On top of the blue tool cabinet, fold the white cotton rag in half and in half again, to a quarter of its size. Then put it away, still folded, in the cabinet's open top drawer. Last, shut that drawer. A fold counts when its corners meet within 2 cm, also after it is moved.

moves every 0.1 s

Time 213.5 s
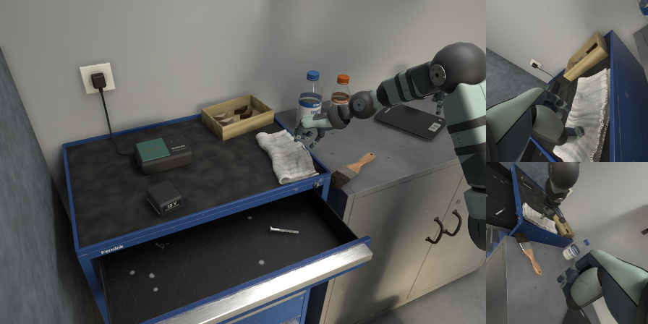C538 R630630475484598508414482547000t518537568i515540605m505536562r492534556e725573469 L539653471476597506590524463021t513484604i513437606m505464562r492466555e592569407

L495498488494517499500
L495498488494517499500
L496499488494516499500
L497501488494516499500
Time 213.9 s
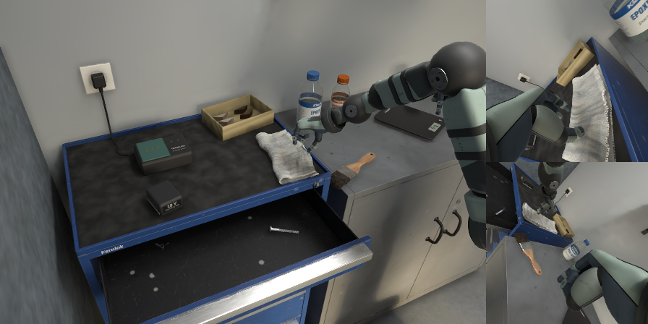C538 R630630475485598508414482547000t518537568i515540605m505536562r492534556e725573469 L537652467478598503579520442021t513484604i513437606m505464562r492466555e586566398

L497503487494517499500
L497504486494517499500
L497504487494517499500
L497504487494517499500
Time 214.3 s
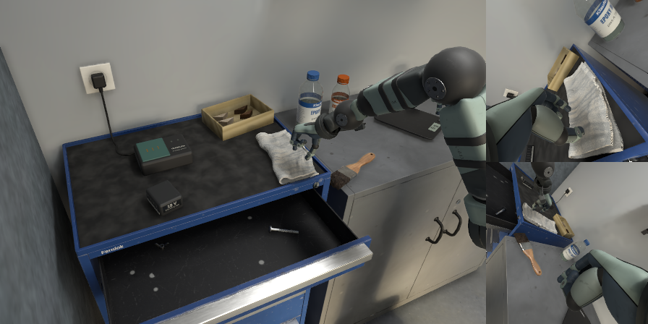C538 R629630475485598508414482547000t518537568i515540605m505536562r492534556e725573469 L535654461480598499560512421021t513484604i513437606m505464562r492466555e580565389

L497504487495516499500
L497504487495516499500
L497504487494517499500e492502489
L497503488494516499500
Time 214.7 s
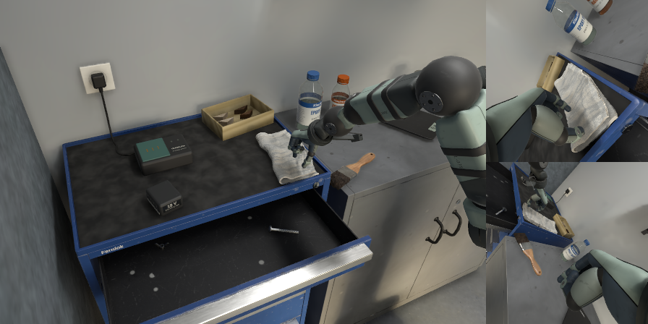C538 R629630475485598508414483547000t518537568i515540605m505536562r492534556e725573469 L534656455480598495539503408021t513484604i513437606m505464562r492466555e576566383

L499501493497510500500
L500500497499503500500
hold
hold
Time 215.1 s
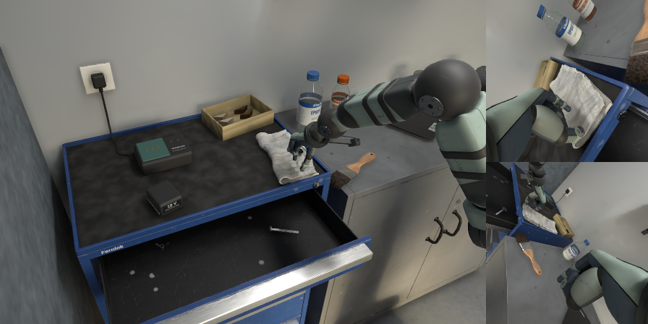C538 R629630475485598508414483547000t518537568i515540605m505536562r492534556e725573469 L533657454480598494531500405021t513484604i513437606m505464562r492466555e574566381

hold
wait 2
L502499500
hold
hold
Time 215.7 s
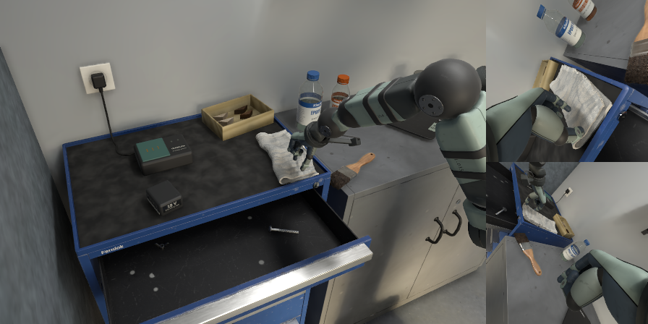C538 R629630475485598508414483547000t518537568i515540605m505536562r492534556e725573469 L533656454480598494531500405021t513484604i513437606m505464562r492466555e575566381

hold
L502508502499500502500
L503515505499500504500
L503517505499500504500
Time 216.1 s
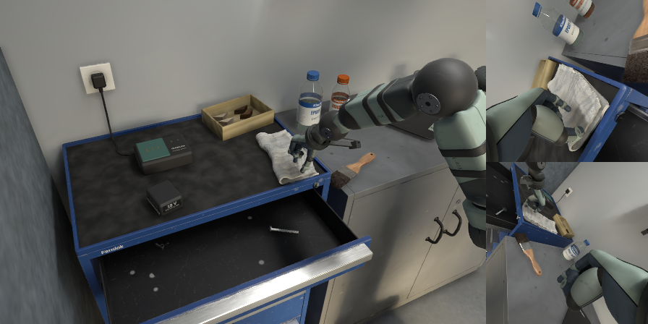C538 R629630475485598508414482547000t518537568i515540605m505536562r492534556e725573469 L534660455477597493531500405021t513484604i513437606m505464562r492466555e575567385

L502516504499500504500
L501514502
L501512500
L501507499
